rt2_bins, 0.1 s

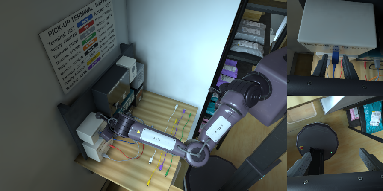R 263 -20 109, 2 -17 -99, 35 -92 16, 110. L 379 736 259, 47 31 -83, 56 -83 0, 33. Base. Camera -181 835 1110, 59 -35 -73, -51 -86 0

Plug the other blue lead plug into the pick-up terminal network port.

0 128 128 128 128 128 128 0 125 121 132 129 126 124 179 128 128 128
